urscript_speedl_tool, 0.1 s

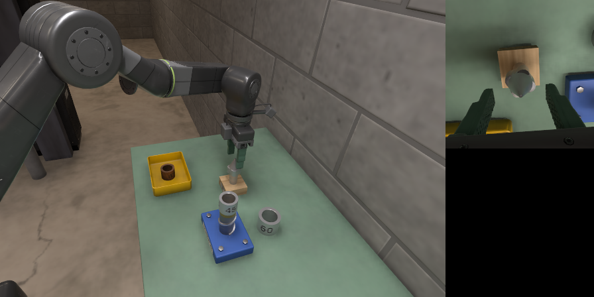R 59 470 593, -1 100 -1, 33 -1 -94, 60. Camera 600, 3 60 80, 100 -5 0

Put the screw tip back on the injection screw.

speedl(in_tool([0.001, 0.010, 0.114, 0.00, 0.00, 0.00]), a=5)
rq_move(117)
